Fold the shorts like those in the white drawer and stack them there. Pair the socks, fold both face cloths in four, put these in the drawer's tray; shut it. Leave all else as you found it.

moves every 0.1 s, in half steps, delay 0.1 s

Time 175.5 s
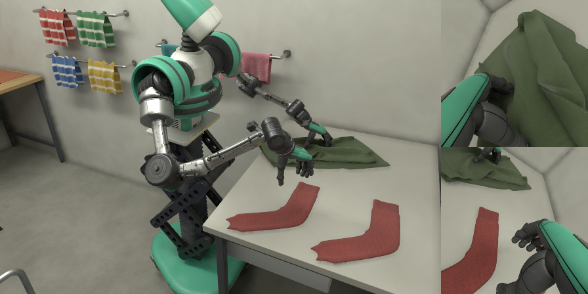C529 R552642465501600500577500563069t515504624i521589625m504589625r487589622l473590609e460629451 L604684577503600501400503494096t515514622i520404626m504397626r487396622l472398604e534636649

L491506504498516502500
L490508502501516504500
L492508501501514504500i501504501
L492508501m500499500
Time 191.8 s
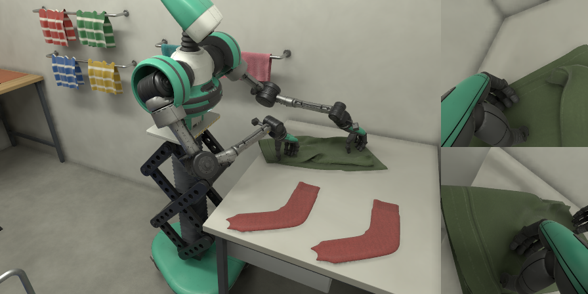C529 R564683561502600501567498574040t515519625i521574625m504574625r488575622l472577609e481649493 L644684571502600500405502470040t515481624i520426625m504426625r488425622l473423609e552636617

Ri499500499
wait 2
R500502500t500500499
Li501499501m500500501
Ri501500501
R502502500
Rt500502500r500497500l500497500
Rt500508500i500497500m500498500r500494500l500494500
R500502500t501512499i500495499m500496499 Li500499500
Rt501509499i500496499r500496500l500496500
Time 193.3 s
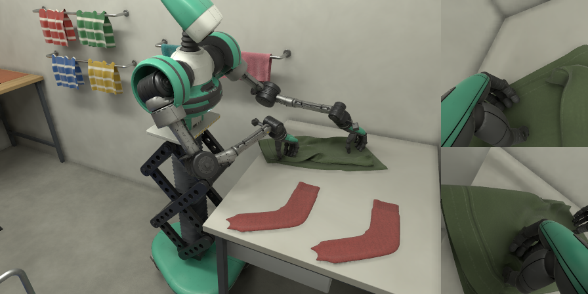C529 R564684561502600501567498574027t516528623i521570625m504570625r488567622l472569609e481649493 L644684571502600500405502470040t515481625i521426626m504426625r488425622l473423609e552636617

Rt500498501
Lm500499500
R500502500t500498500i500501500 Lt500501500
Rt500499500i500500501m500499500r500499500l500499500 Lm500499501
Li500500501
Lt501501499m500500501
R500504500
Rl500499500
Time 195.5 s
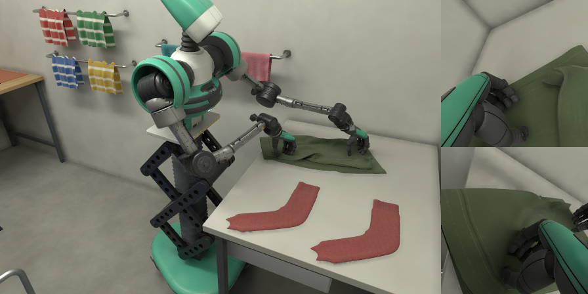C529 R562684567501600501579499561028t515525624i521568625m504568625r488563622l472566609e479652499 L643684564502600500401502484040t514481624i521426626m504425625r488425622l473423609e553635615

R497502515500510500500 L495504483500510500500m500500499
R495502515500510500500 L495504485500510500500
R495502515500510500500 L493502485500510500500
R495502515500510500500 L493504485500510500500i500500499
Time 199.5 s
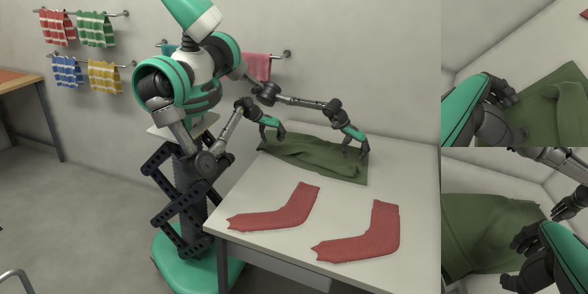C529 R551667568513599502597486520042t515518625i521575626m504575625r488576622l472578609e479651494 L633676545502600499405502531042t515481624i521425626m504425625r488424622l473422609e553635617

R476490443501508496500m500501500r500501500 L498498480500506500500i500498500m500498500r500498500l500498500
R475492438499508496500 L496498478500508500500t500501500
R472494432499506494500t500499500i500501500l501501500 L496498478500508498500t500502500i500498500l500498500
R471494430501506494500e450488438 L498496478500508498500m500499500r500499500
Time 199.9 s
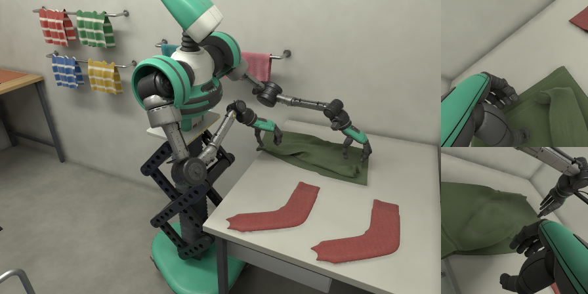C529 R546665555518598502597482515042t515518625i521575626m504576625r488576622l472578609e471651485 L632675540502600499407502536046t515483624i521423626m504422625r488422622l473420609e553635615

R470494426501508494500l500501500e446480435 L498498476500508500500t500502500i500498500m500498500r500498500
R467496421501508496500 L495498472500508500500i500499500
R464498415501506496500t500499500m500501500r500501500 L495498470500508498500t500502500i500498500l499498500
R464500411499508494500 L497500472500506498500t500501500i500499500
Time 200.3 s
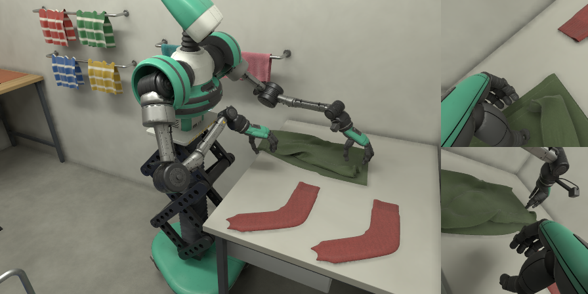C529 R539664539522598502597478509044t515518625i521576626m504576625r488576622l472579609e458647471 L632675535502600499409503542049t515485624i521421626m504421626r487420622l473419609e554634611

R471500428499506496500 L497498474498506500500t500501500i500499500m500499500r500499500
R485500462 L496498478500506500500
L498500486
R502500500
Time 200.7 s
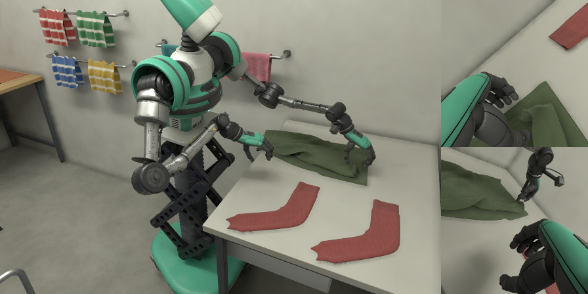C529 R534664527525597502597475506045t515517625i521576626m504577625r488577622l472579609e445639460 L631675529503600499411503546051t515486624i521420626m504420626r487420622l472417609e555633608

hold
hold
hold
L500504502
L500510502
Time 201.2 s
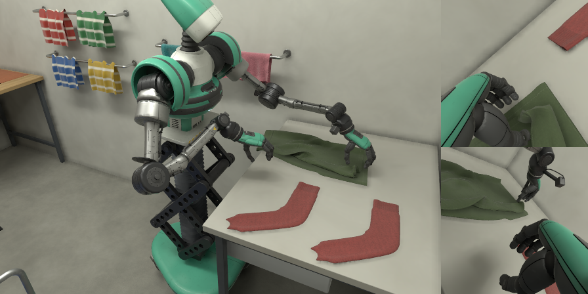C529 R535664527524597502597476506045t515517625i521576626m504577625r488577622l472579609e445639460 L631675529503600499411503546051t515486624i521420626m504420626r487419622l472417609e555633607

L500516502498500500500
L500518502m500501500r500501500l500501500
L501520504
L498520502
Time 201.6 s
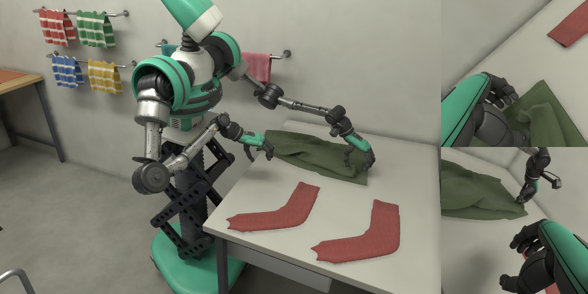C529 R535664527524597502597476506045t515517625i521576626m504577625r488577622l472579609e445639460 L631679530503600498411503546051t515486624i521420626m504420626r487420622l472418609e554634607

L498516502
L500510502
L500506502
hold
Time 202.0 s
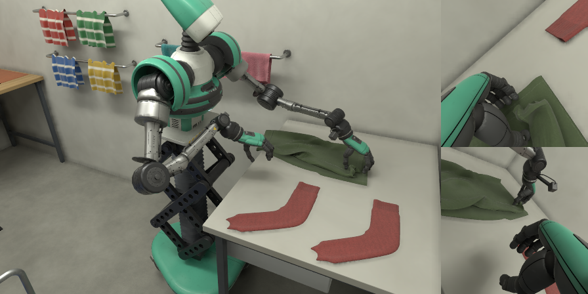C529 R535664527524597502597476506045t515517625i521576626m504577625r488577622l472579609e445639460 L631682530503600498411503546051t515486624i521420626m504421626r487420622l472418609e553635607

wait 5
Lt500495500i500505500m500505500r500505500l500506500
hold
Lt500495500i500505500m500505500r500505500l500506500
Lt500496500i500506500m500505500r500506500l500506500
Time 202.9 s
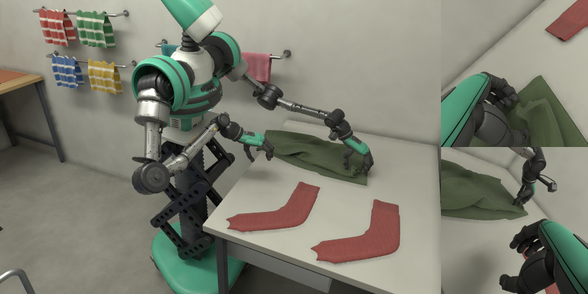C529 R535664527524597502597476506045t515517625i521576626m504577625r488577622l472579609e445639460 L631682530503600498411503546043t515482625i521424626m504425626r487425622l472424609e553635607

Lt500496500i500506500m500505500r500506500l500506500
Lt500496500i500506500m500505500r500506500l500505500
Lt500495500i500506500m500505500r500506500l500505500
Lt500495500i500506500m500505500r500506500l500505500
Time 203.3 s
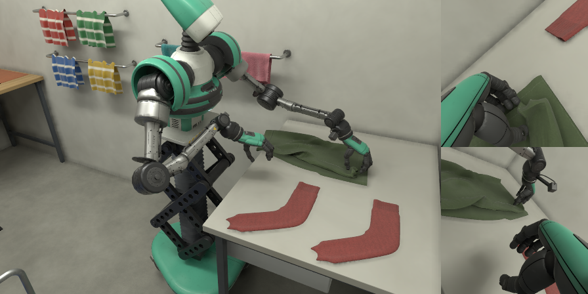C529 R535664527524597502597476506045t515517625i521576626m504577625r488577622l472579609e445639460 L631682530503600498411503546033t515479625i521431626m504430626r488431622l472430609e553635607

Lt500495500i500506500m500506500r500506500l500505500
Lt500495500i500506500m500506500r500506500l500505500
Lt500495500i500506500m500506500r500506500l500505500
Lt500494500i500506500m500506500r500506500l500505500
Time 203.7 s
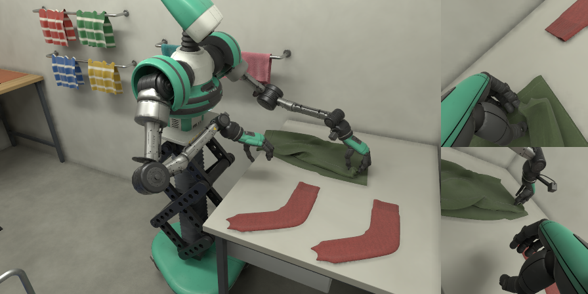C529 R535664527524597502597476506045t515517625i521576626m504577625r488577622l472579609e445639460 L631682530503600498411503546020t515473625i521438626m504437626r487438622l472436609e553635607

Lt500494500i500506500m500506500r500506500l500505500
Lt500494500i500507500m500506500r500506500l500505500
Lt500494500i500507500m500506500r500506499l500505500
Lt500494500i500507499m500506500r500506499l500505500
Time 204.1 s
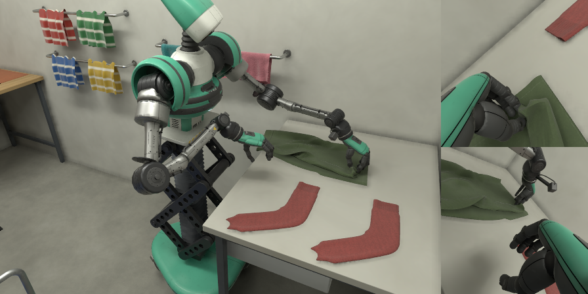C529 R535664527524597502597476506045t515517625i521576626m504577625r488577622l472579609e445639460 L631682530503600498411503546004t515465625i521446626m504446626r487447622l472443609e553635607

Lt500494499i500506498m500506499r500505500l500505500
Lt500493499m500505499l500505500
Lt500492500l500504500
Lt500493499
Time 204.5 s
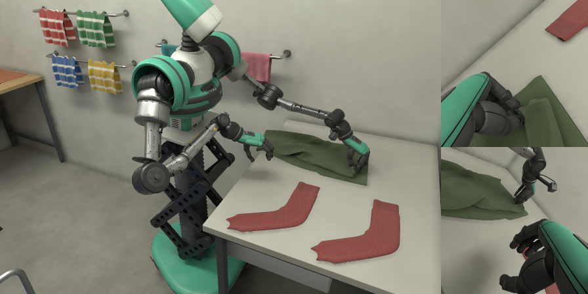C529 R535664527524597502597476506045t515517625i521576626m504577625r488577622l472579609e445639460 L631682530503600498411503546000t515462625i521449626m504452625r487452622l472449609e553635607

Lt501492499
Lt503478492i498512495m501506497
Lt505462482i497521491m501510495
Lt508451470i496528485m502514492
